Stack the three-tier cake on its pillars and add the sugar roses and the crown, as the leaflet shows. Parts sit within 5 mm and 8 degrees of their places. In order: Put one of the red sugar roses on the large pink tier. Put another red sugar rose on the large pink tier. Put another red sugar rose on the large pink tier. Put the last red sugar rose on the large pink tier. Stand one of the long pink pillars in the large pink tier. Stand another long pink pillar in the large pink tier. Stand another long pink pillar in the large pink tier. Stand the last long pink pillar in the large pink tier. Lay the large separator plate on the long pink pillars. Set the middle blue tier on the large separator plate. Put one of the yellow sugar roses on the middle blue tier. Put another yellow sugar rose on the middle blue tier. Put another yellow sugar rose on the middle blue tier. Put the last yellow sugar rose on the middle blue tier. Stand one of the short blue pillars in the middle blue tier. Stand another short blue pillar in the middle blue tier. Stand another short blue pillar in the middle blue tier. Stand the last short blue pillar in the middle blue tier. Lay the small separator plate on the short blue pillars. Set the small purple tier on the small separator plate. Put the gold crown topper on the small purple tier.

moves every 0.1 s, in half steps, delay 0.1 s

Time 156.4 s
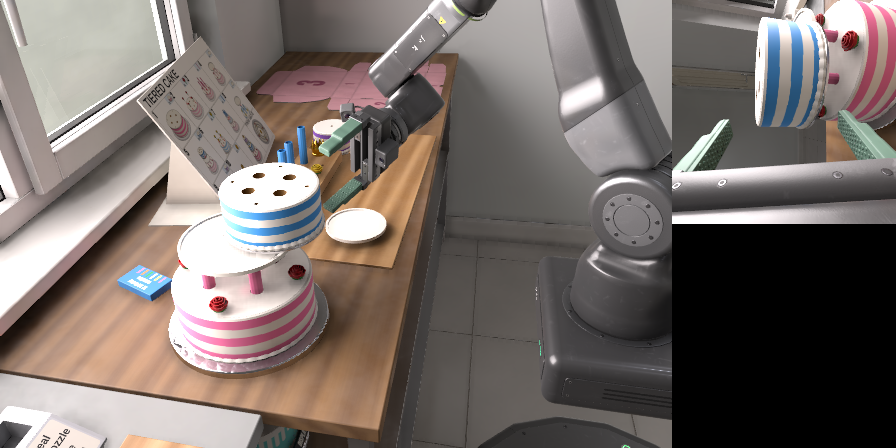C532 R487601447436523427498595531110e556505456

R500490492528476496500
R500492492528476496500
R498492494528476496500
R498492494530478496500
R498492494530478496500
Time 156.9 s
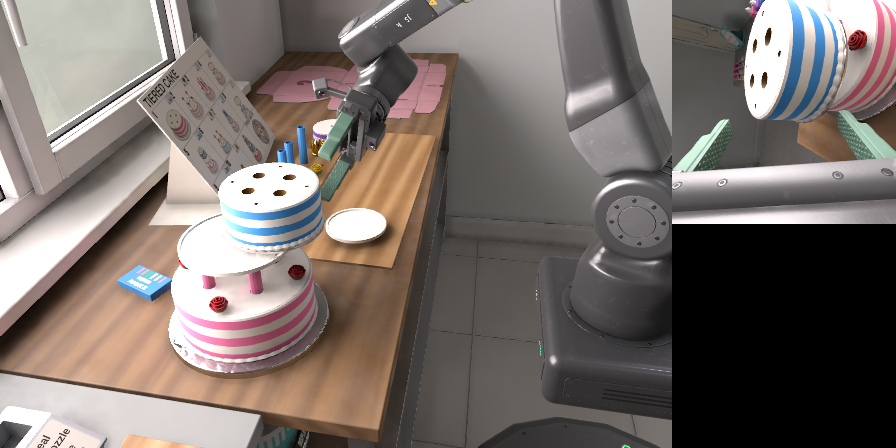C532 R486598446456547424491582556110e558501446

R498492494530478496500
R499492496529478494500
R499490496529480494500
R499492496532480495500
R498492499532480495500
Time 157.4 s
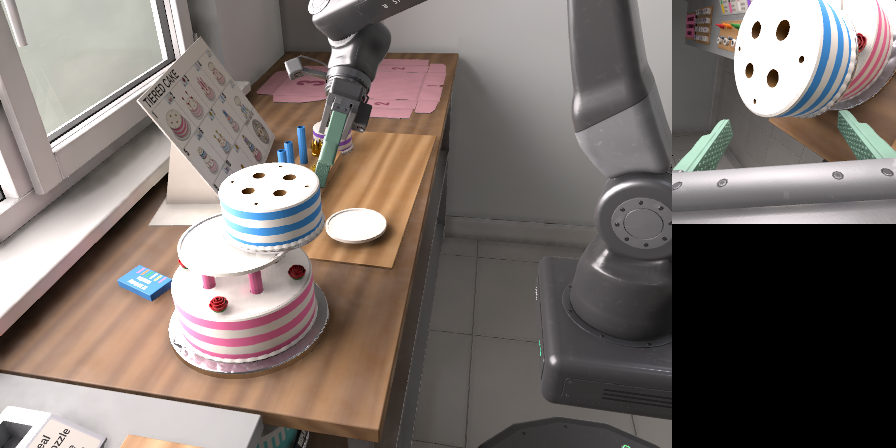C532 R486596445473570433482564575110e560498437

R498490499532480495500
R496490499530480496500
R498490499530480496500
R496490499532482495500
R496488499532482497500
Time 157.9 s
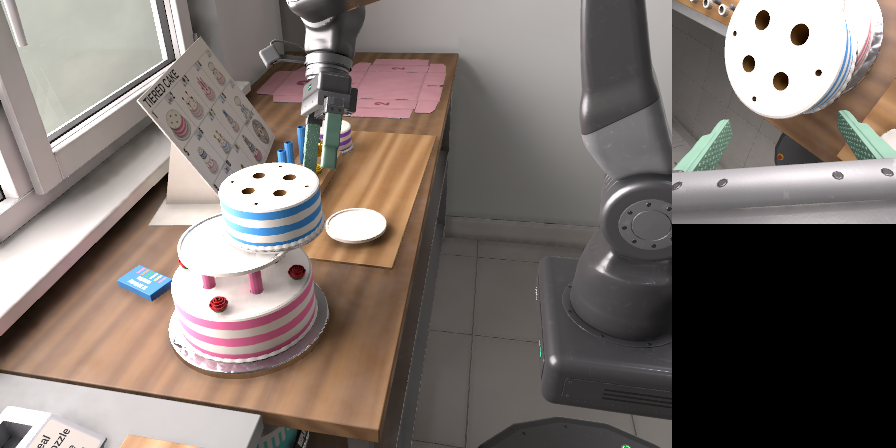C532 R484594445486586450470544585110e561497432

R496486499532482497500
R494486500532482497500
R491486498533482499500
R491486498533482499500
R489486499532482497500
